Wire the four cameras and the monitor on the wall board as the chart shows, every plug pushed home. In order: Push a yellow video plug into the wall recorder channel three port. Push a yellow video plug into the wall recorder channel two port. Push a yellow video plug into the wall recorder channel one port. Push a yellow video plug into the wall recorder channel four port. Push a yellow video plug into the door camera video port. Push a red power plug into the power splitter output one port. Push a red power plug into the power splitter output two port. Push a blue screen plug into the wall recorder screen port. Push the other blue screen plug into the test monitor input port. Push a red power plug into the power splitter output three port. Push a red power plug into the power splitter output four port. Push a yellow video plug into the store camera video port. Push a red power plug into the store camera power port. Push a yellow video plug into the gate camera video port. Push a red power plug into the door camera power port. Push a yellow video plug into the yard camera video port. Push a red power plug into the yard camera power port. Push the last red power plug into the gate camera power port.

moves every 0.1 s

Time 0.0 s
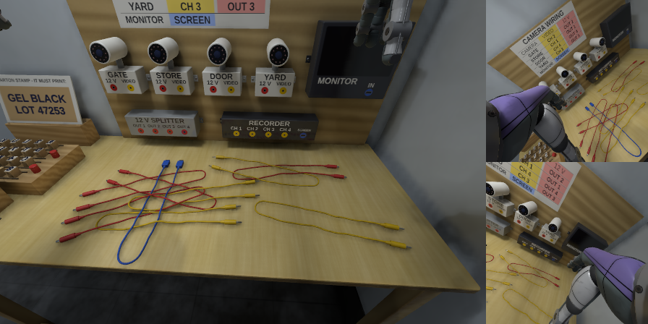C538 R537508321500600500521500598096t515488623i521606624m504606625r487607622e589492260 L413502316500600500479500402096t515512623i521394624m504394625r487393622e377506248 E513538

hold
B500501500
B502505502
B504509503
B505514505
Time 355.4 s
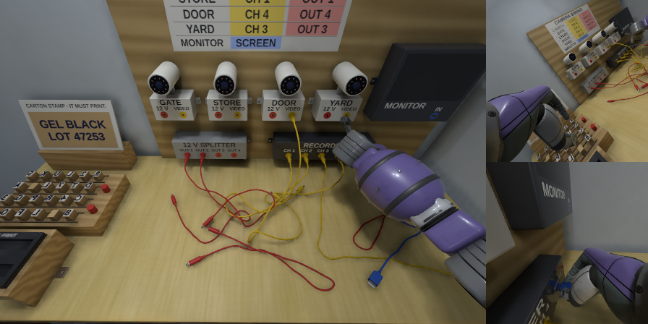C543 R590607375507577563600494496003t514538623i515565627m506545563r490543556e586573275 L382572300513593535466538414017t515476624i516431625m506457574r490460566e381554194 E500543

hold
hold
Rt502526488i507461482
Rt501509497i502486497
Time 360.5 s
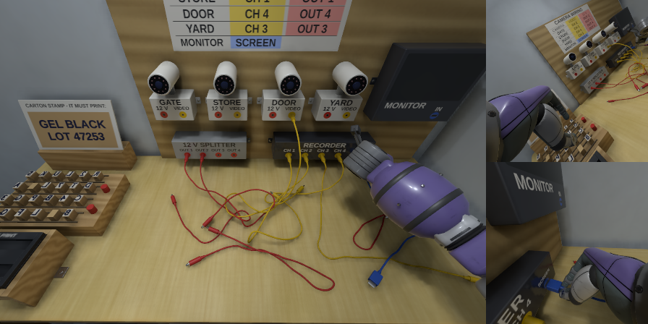C543 R591610369500577564600500500000t515537624i518553626m506543564r490542557e592574268 L382572300513593535466538414017t515476624i516431625m506457574r490460566e381554194 E500543

R499497505t502517494i502481492m500501499r500501499
Rt503521493i504480491m500501499
Ri503480491
R499499505
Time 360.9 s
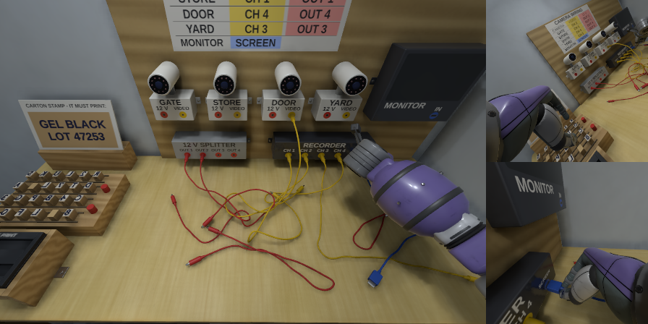C543 R591609369500577564600500500000t514537625i516552626m506545563r490543556e592574269 L382572300513593535466538414017t515476624i516431625m506457574r490460566e381554194 E500543

hold
hold
R500498504
R500497505
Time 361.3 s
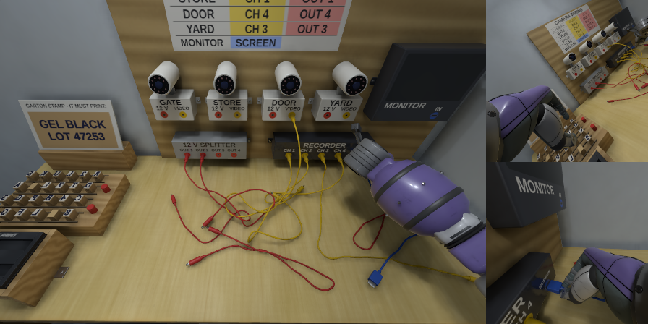C543 R591608369500577564600500500000t514537625i516553626m506545563r490543556e592574269 L382572300513593535466538414017t515476624i516431625m506457574r490460566e381554194 E500543

hold
hold
R498499507
R498499510
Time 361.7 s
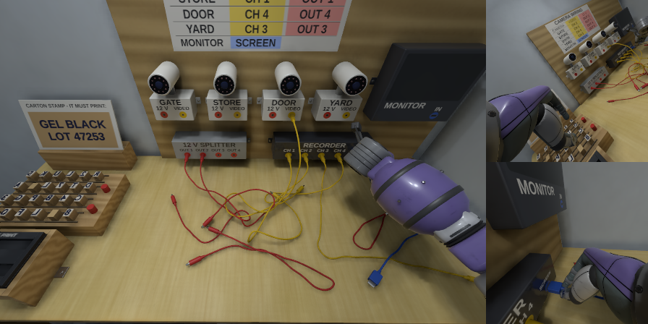C543 R591608370501577564600500500000t513537625i516553626m506545563r490543556e592574269 L382572300513593535466538414017t515476624i516431625m506457574r490460566e381555194 E500543

R497499511
R497500511
R496499510501500503500
R497498509501500505500
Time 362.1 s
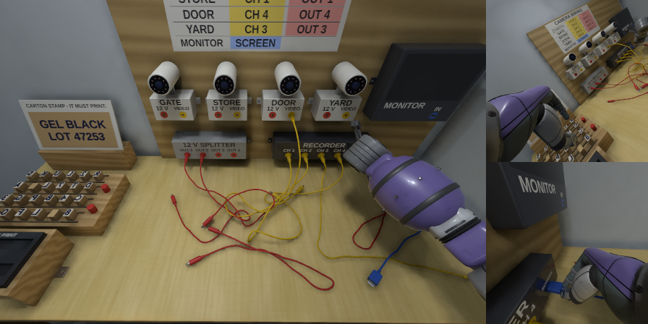C543 R591608371500577563600502498000t512538624i516553626m506545563r490543556e591574271 L382571300513593535466538414017t515476624i516431625m506457574r490460566e381555194 E500543

R497498509501497500500
R498498509502495495500
R497498509
R496498509502500501500
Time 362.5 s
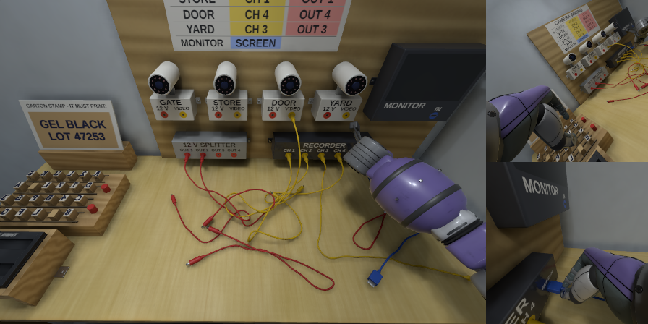C543 R591608371500577563600498501000t512537624i516553626m506545563r490543556e591574270 L382571300513593535466538414017t515476624i516431625m506457574r490460566e381555194 E500543

R496498509501501502500
hold
hold
R497498509502499500500t509518493i502486495
hold
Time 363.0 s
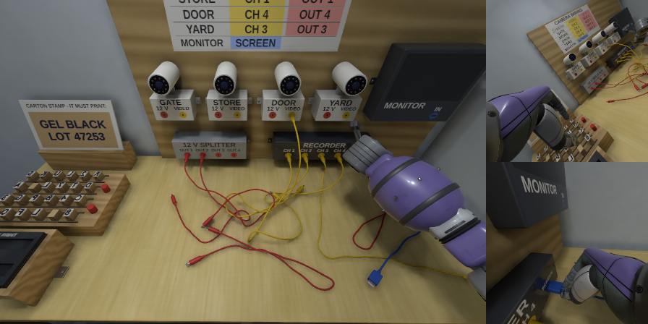C543 R591608371501578563600500499000t512538624i516553626m506545563r490543556e591574271 L382571300513593535466538414017t515476624i516431625m506457574r490460566e381555194 E500543

hold
Rt509517494
hold
Ri502491497
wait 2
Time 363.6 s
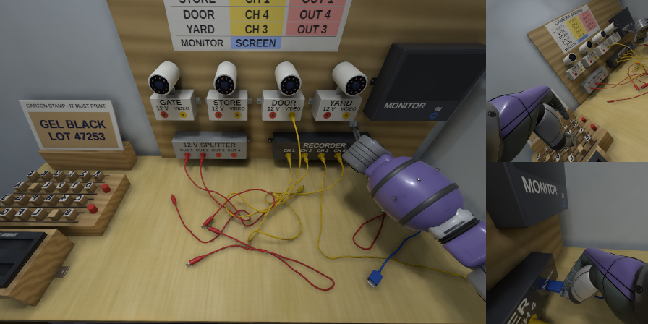C543 R591608371501577563600499500000t514539624i516556627m506545563r490543556e591574271 L382572300514593535466538414017t515476624i516431625m506457574r490460566e381555194 E500543

hold
hold
R499499505501500500500t501494500i500503498m500498512r500497510
R499500501500500500500t500487500i499510497
R500500500t500479500i499516496
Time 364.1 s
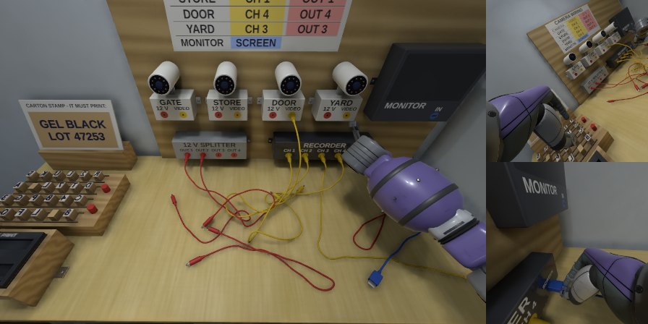C543 R590608371501578563600499499000t515536624i516559625m506543572r490540563e591574270 L382572299513593535466538414017t515476624i516431625m506457574r490460566e381554194 E500543

R500499499t500480500i499516497m500500502
R501495494t500493500i499511499m500501500
R500489487t500501500i500501502e512495492
R500483480t500505501i500496503
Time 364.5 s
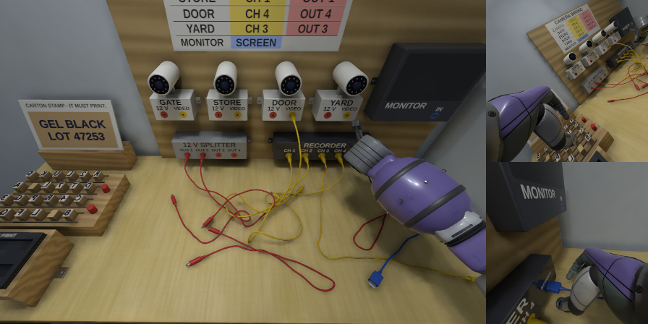C543 R590606369501577563600500500024t515520624i515574623m506543574r490540566e593573268 L382572299514593535466538414017t515476624i516431625m506457574r490460566e381554194 E500543

R500480475
R500475470500499499500
R499473465500497498500
R497476466500489495500
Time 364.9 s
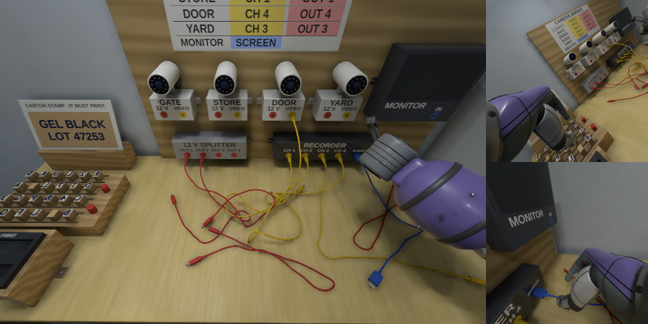C543 R590595355501577564600498502018t515524625i515570625m506544574r490540566e602570260 L382572299514593535466538414017t515476624i516431625m506457574r490460566e381554194 E500543

R494482471500481490500e531477469
R493488478500477488500
R492493483499475487500
R492495485499474487500
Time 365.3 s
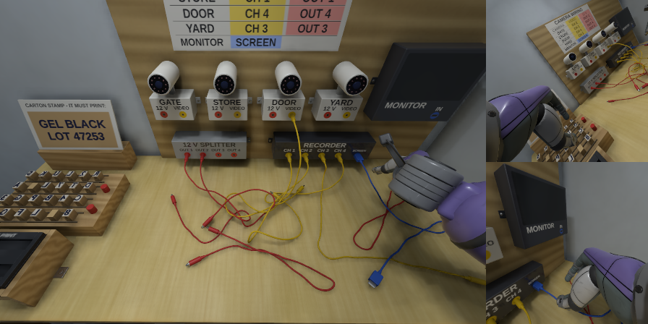C543 R587589344493578563592481534018t515524625i515570625m506544574r490540566e614560247 L382571299514593535466538414017t515476624i516431625m506457574r490460566e381554194 E500543

R492495486500474488500
R492495486500474487500
R492495486501475487500
R492495486501475488500
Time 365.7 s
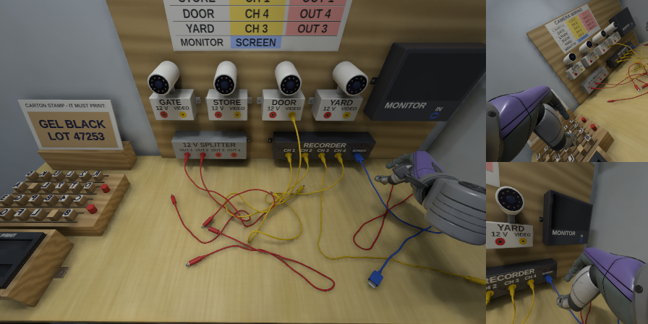C543 R583587338486579559568464565017t515524625i515570625m506544574r490540566e621545237 L382571299514593535466538414017t515476624i516431625m506457574r490460566e381554194 E500543

R493495486500474487500
R493495486500474487500
R492495487500475488500
R491494487500474487500
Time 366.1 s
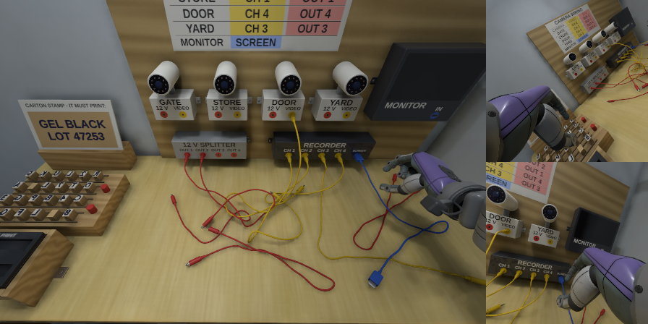C543 R580585332480583553530454584017t515524625i515570625m506544574r490540566e624529230 L382571299514593535466538414017t515476624i516431625m506457574r490460566e381554194 E500543

R492495487500474487500
R492495486500474488500
R492494487500475488500
R492494488500476488500
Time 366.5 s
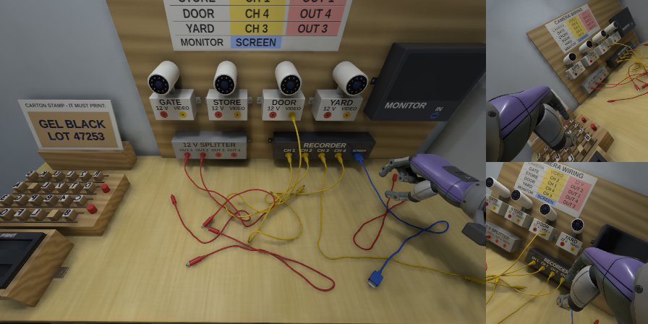C543 R576583325478587545486452587017t515524625i515570625m506544574r490540566e623518226 L382571299514593535466538414017t515476624i516431625m506457574r490460566e381554194 E500543

R493496489500478489500
R494497491500483491500
R496498494500489495500
R498499497500494498500
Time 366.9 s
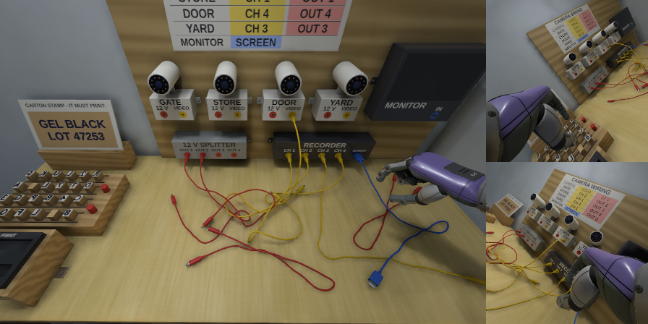C543 R574582321479590539459456579017t515524625i515570625m506544574r490540566e623516224 L382572299514593535466538414017t515476624i516431625m506457574r490460566e381554194 E500543

R499499499
hold
hold
hold
R499499502
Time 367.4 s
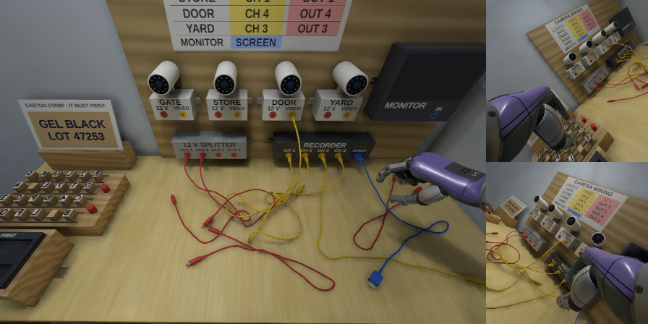C543 R573581321479590539457456579017t515524625i515570625m506544574r490540566e623517223 L382571299514593535466538414017t515476624i516431625m506457574r490460566e381554194 E500543

R495497506502499500500
R490494511505499501500
R486491515507500502500
R484489518508500502500e502520510
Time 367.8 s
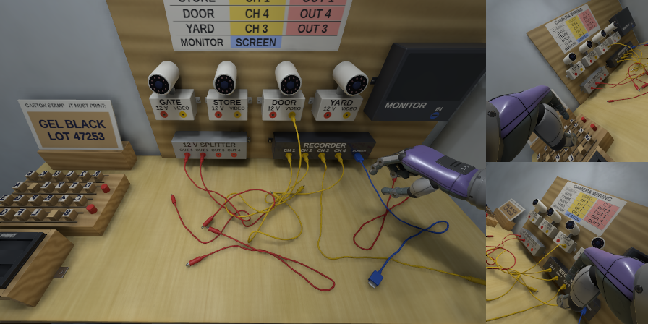C543 R569579325477587544457450575017t515524625i515570625m506544574r490540566e623519226 L382571299513593535466538414017t515476624i516431625m506457574r490460566e381554194 E500543

R482487522510501503500e502527511
R481485524511503503500
R483485523510504503500
R487486522508506503500
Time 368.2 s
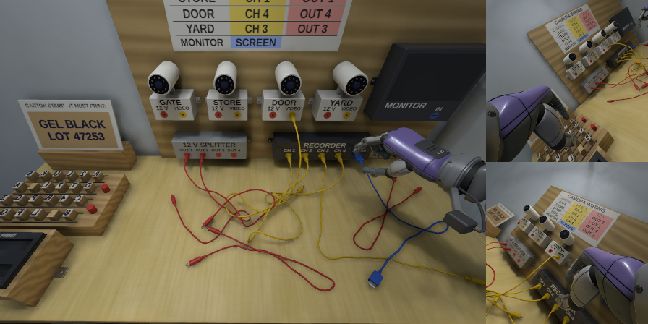C543 R562573334475579556461439569017t515524625i515570625m506544574r490540566e624532231 L382572299513593535466538414017t515476624i516431625m506457574r490460566e381554194 E500543

R493488520506508503500e495542509
R498492516503508502500e492547505
R504499510500508502500e490548499
R508504505497508501500e487547496
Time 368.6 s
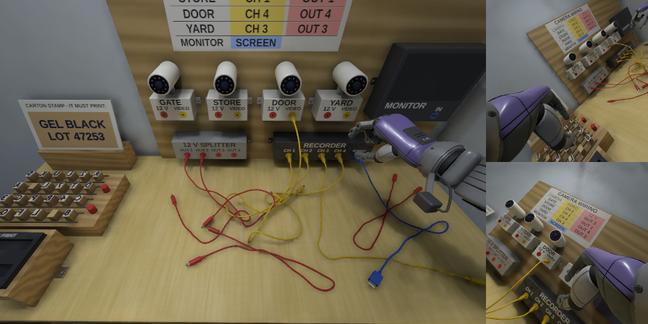C543 R560569342479575563471433569017t515524625i515570625m506544574r490540566e621550234 L382572299513593535466538414017t515476624i516431625m506457574r490460566e381554194 E500543

R512510498495506501500e484546491
R514512492493503501500e483543487
R515515487492501500500e481540485
R514515483492499499500e481534485
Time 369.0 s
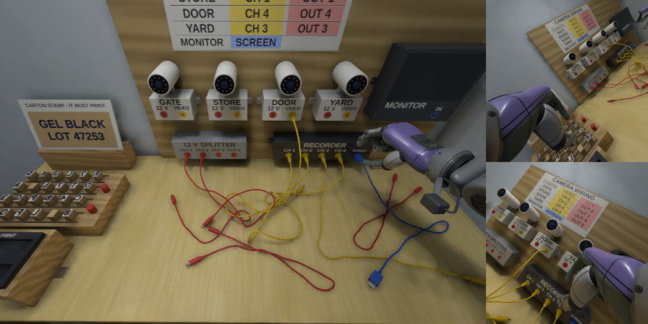C543 R566573340481580558478440577017t515524625i515570625m506544574r490540566e613569228 L382572299514593535466538414017t515476624i516431625m506457574r490460566e381554194 E500543

R514514479492496498500e482529484
R512512477492494497500e483523486
R509509477493492496500e485518489
R506507478495491496500e488514492
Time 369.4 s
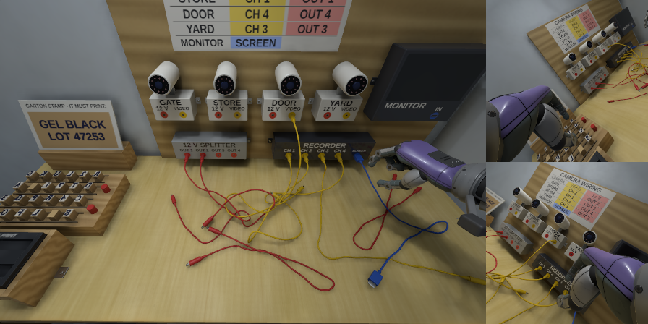C543 R572580329480587545469451581017t515524625i515570625m506544574r490540566e606580222 L382572300514593535466538414017t515476624i516431625m506457574r490460566e381555194 E500543

R504505481497491497500e491510493
R503502484498492497500e493507495
R502501488498494498500e496504497
R501501493499496499500e498503499
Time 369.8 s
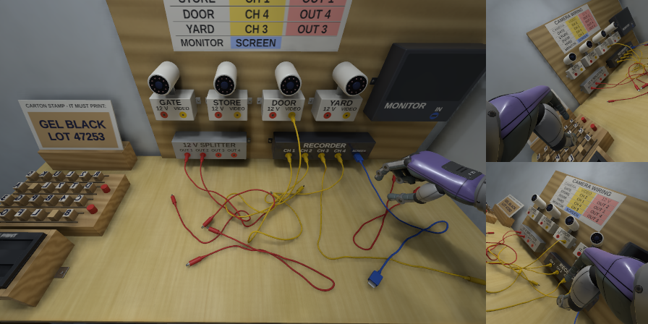C543 R573582321479589540458455579017t515524625i515570625m506544574r490540566e603583219 L382572300514593535466538414017t515476624i516431625m506457574r490460566e381554194 E500543

hold
R500500500
hold
hold
R502505496495498502500
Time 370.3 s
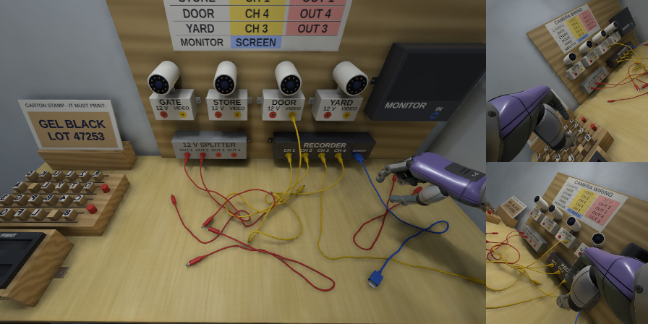C543 R573581321479589539457455578017t515524625i515570625m506544574r490540566e602584219 L382571299514593535466538414017t515476624i516431625m506457574r490460566e381554194 E500543

R504512492490496504500
R507519488485493506500
R508524485481491508500
R509526483479490509500
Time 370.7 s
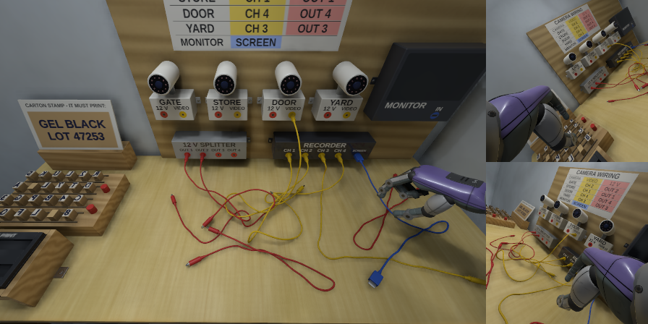C543 R576589315468593517452469582017t515524625i515570625m506544574r490540566e606580220 L382571299514593535466538414017t515476624i516431625m506457574r490460566e381554194 E500543

R510528482477489510500
R510530481476489510500
R509530482477489509500
R508531482477489509500
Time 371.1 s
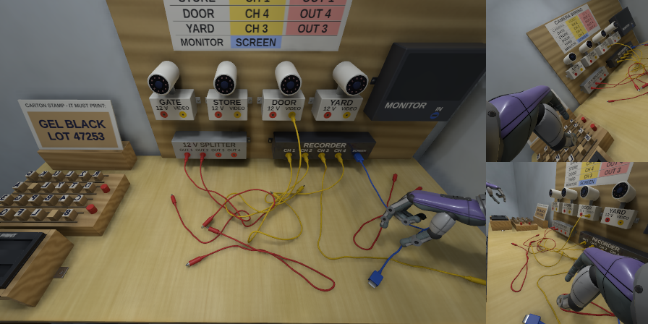C543 R579602305455587478441490580017t515524625i515570625m506544574r490540566e610575226 L382571299513593535466538414017t515476624i516431625m506457574r490460566e381554194 E500543

R508530484480491508500
R505525491488495505500
R501520496
R500512499499499500500
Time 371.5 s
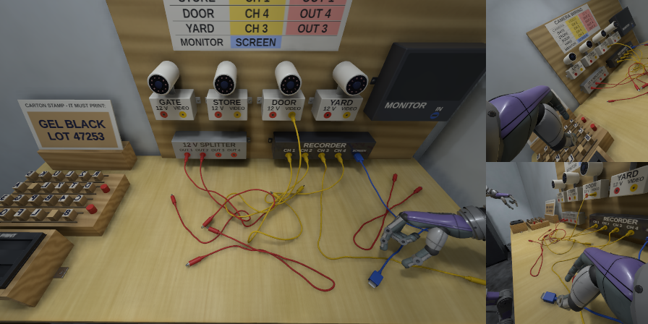C543 R581613300451576458435500576017t515524625i515570625m506544574r490540566e609576231 L382571299513593535466538414017t515476624i516431625m506457574r490460566e381554194 E500543

R500505500
hold
hold
R500500500
hold
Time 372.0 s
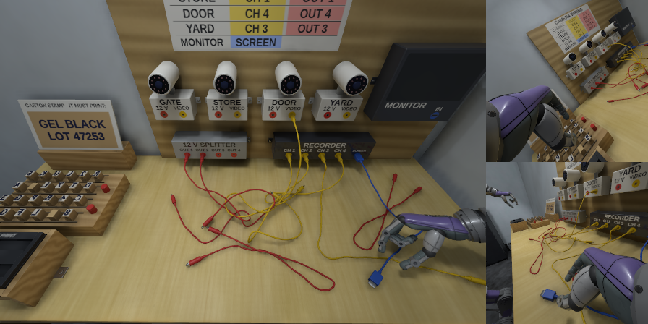C543 R581614300451576458434500575017t515524625i515570625m506544574r490540566e608576232 L382571299514593535466538414017t515476624i516431625m506457574r490460566e381554194 E500543

R499501499
R495508494504501503500
R490515488507502506500
R488518486507502506500
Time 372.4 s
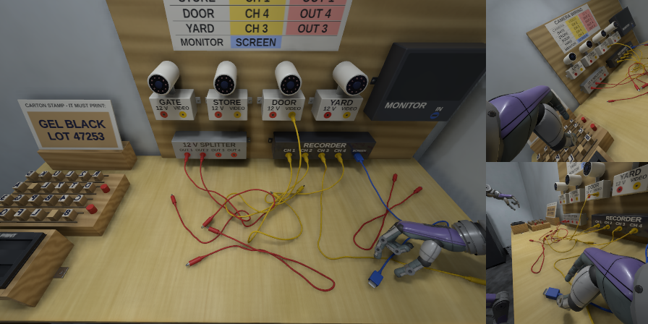C543 R578618296447576464436492576017t515524625i515570625m506544574r490540566e607579227 L382571299514593535466538414017t515476624i516431625m506457574r490460566e381554194 E500543

R488516488506501504500
R490513492
R492511495501500501500
R495506497
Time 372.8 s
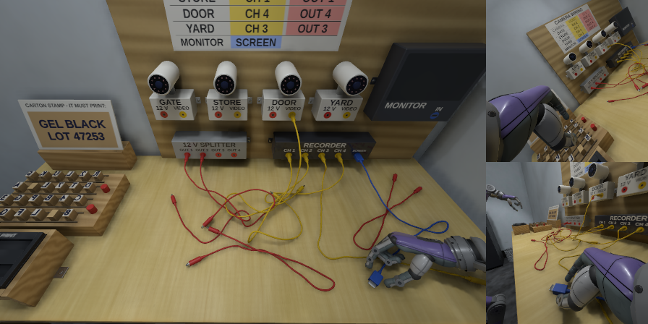C543 R575623294444576467437486576016t517525625i515570625m506544574r490540566e603583222 L382571299514593535466538414017t515476624i516431625m506457574r490460566e381554194 E500543

R498504498
Rt497498500
hold
Rt497501500i500497500
Rt497503500i500495500
Ri500495500
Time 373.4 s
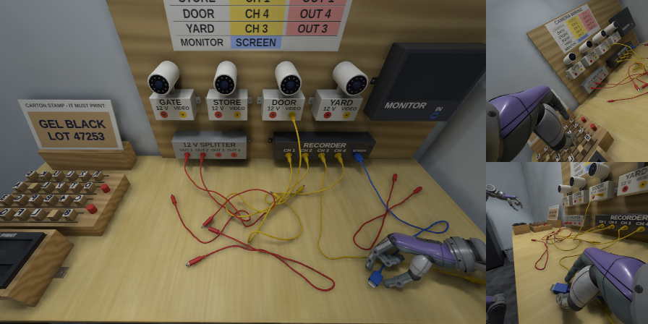C543 R574623293444576467437487576014t518527624i515568625m506544574r490540566e603583222 L382572299514593535466538414017t515476624i516431625m506457574r490460566e381554194 E500543

Rt497504500i500495500
Ri500495500
Rt497504500i500495500
Rt497504500i501494500
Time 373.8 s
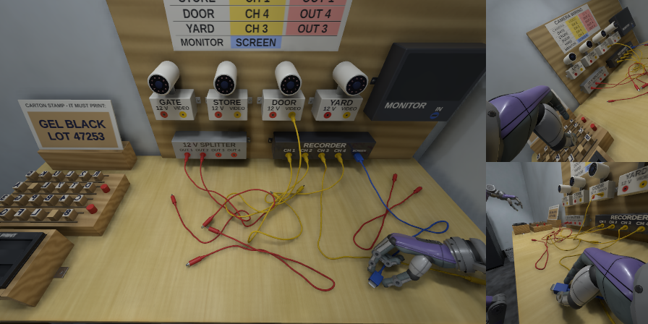C543 R574623293444576467437487576009t518529624i515563626m506544574r490540566e603583222 L382571299514593535466538414017t515476624i516431625m506457574r490460566e381554194 E500543

Rt497503499i500496499
Rt498510497i502490496m500500498r500501498
Rt499517494i503484493m500500497r500500497
Rt499519494i503483494m500500497
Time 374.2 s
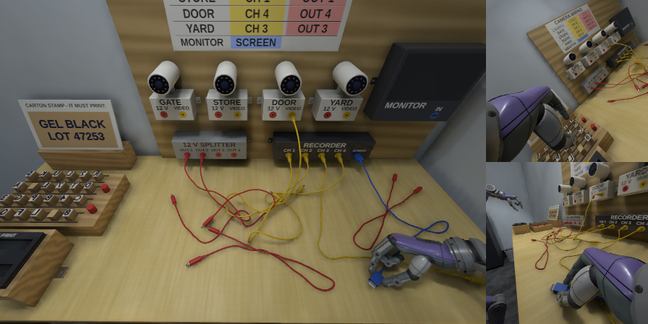C543 R574623293444576467437487576007t518530624i516560625m506544573r490540565e603583222 L382571299514593535466538414017t515476624i516431625m506457574r490460566e381554194 E500543

Rm500500497r500500497
Rm500500497r500500497
Rm500500497
Rm500500497r500500497
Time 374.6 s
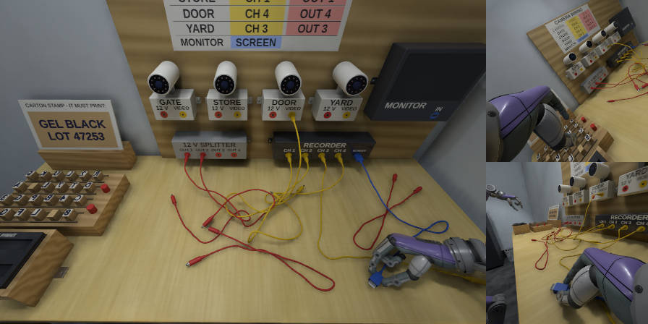C543 R574623293444576467437487576006t518531624i516560625m507544568r490540560e603583222 L382571299514593535466538414017t515476624i516431625m506457574r490460566e381554194 E500543

hold
R500500500m500500497r500501497
R500493500
R500484501
R500478500t500512496i502488496m500500497r500501499
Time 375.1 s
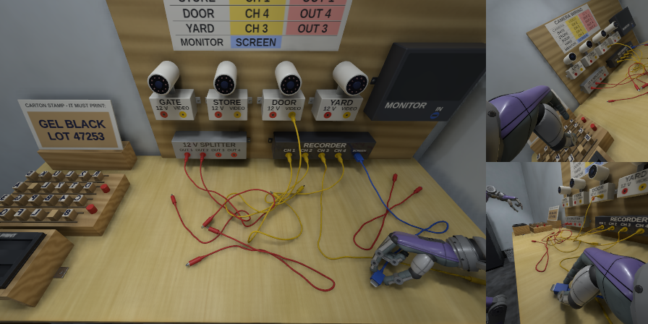C543 R574621293444576467437487576006t517531624i516560625m507544565r490541557e604582221 L382571299513593535466538414017t515476624i516431625m506457574r490460566e381554194 E500543

R500477500t500507498i501493498
R500485500m500501498r500501499
Rr500501499
Rt501508498
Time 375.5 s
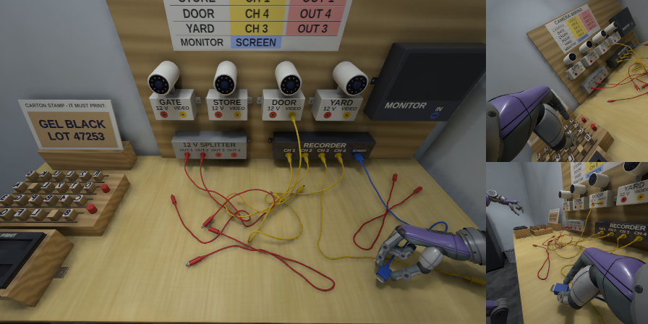C543 R574614293444576467437487576008t516530624i516561625m507545563r490542556e606580220 L382571299514593535466538414017t515476624i516431625m506457574r490460566e381554194 E500543

hold
R500500501500501500500
R505496505500505500500
R511492510500511500500
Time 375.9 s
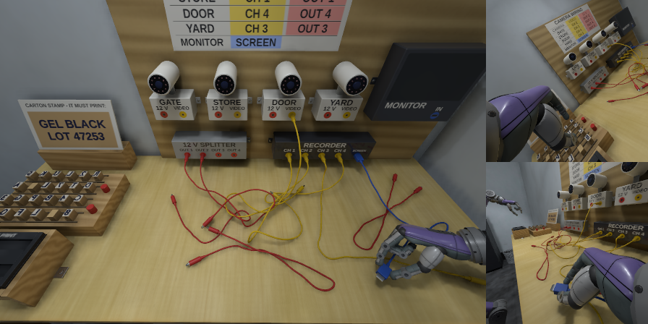C543 R575613294443576469439487578008t517530624i516561625m507545563r490543556e606580220 L382571299514593535466538414017t515476624i516431625m506457574r490460566e381554194 E500543

R517487516500518500500
R521484521500524500500
R524482525500527499500
R524481525500528499500t501509498
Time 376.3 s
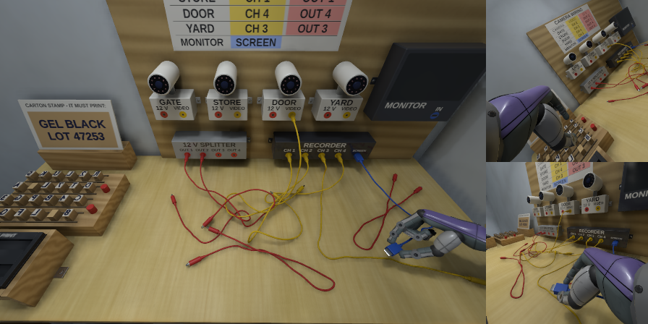C543 R583606304436576489468487594008t517530624i516561625m507545563r490543556e606579216 L382571299514593535466538414017t515476624i516431625m506457574r490460566e381554194 E500543

R524480525500528500500
R525480526500529500500t502510497i501491497
R524481526500529499500t502512496i502489496
R524480526500529499500t502514496i502487496
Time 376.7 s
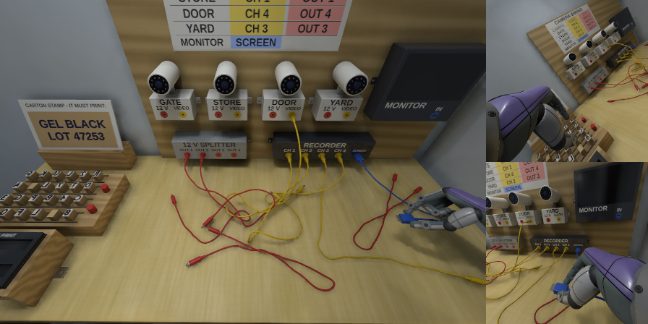C543 R594598316438577516510488599007t518531624i516561625m507545563r490543556e607577213 L382571299514593535466538414017t515476624i516431625m506457574r490460566e381554194 E500543

R523480525501529500500t501515495i503486495
R522481525500528500500t500517495i502484494e501499506
R523481526500529499500i502483493e501501514
R523481527500529499500e500503520
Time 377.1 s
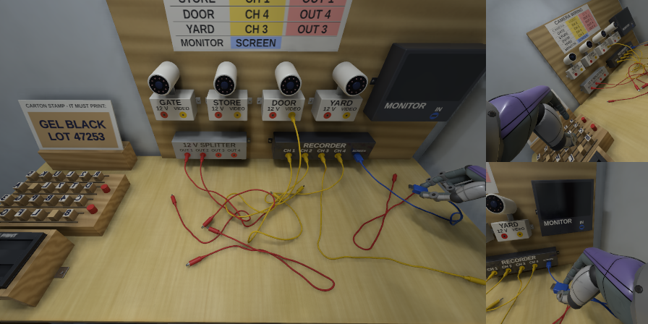C543 R605589329451577541551487585007t518531624i516560625m507545563r490543556e608576216 L382572300513593535466538414017t515476624i516431625m506457574r490460566e381554194 E500543

R522481527500528500500t501518494i503483494e498506526
R522480527500529500500
R522481527500529500500
R522481528500529500500
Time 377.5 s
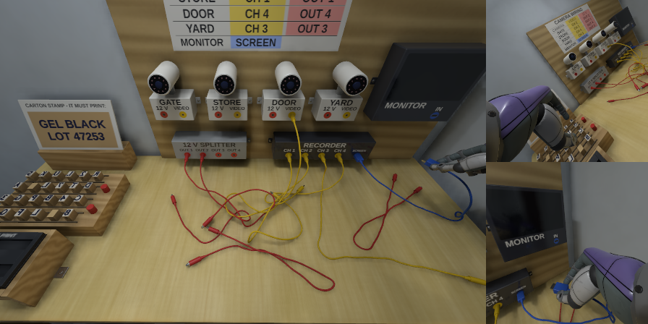C543 R615581341472577558581487557007t519531624i516560625m507545563r490543556e607578230 L382572299513593535466538414017t515476624i516431625m506457574r490460566e381554194 E500543

R522481528500529500500
R522481528500529500500
R522481529500530500500
R520482529500528500500
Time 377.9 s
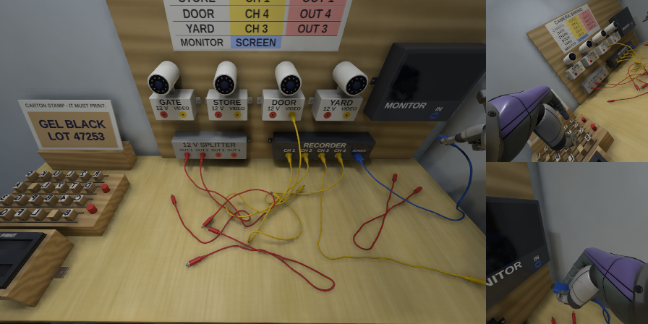C543 R625573352494576564597488523007t519531624i516560625m507545563r490543556e602576252 L382572299513593535466538414017t515476624i516431625m506457574r490460566e381554194 E500543

R516488532500522499500
R510497534499515499500
R504503529499507500500
R500504521
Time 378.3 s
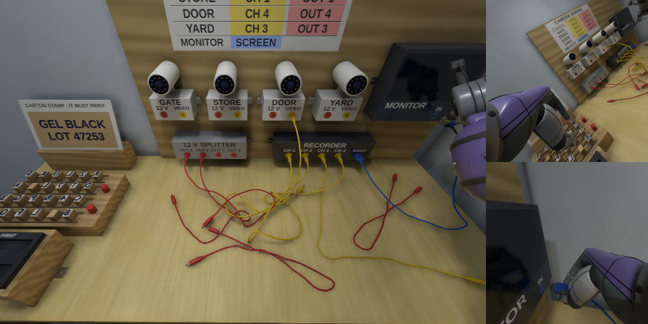C543 R631569367514576563599488494007t519531624i516560625m507545563r490543556e594570270 L382572299513593535466538414017t515476624i516431625m506457574r490460566e381554193 E500543

R499504512
R500502505t500515495i502486495
Rt499509497i501491497
Rt500507498i501493498
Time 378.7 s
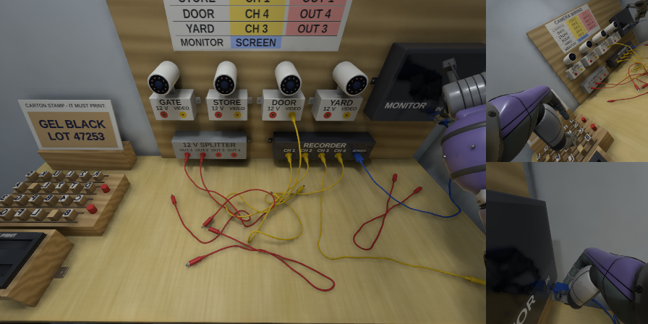C543 R631570370514576563599488494007t518531624i515561625m507545563r490543556e592569273 L382572299513593535466538414017t515476624i516431625m506457574r490460566e381554194 E500543

hold
hold
R500500500500498500500
R501500501500496501500
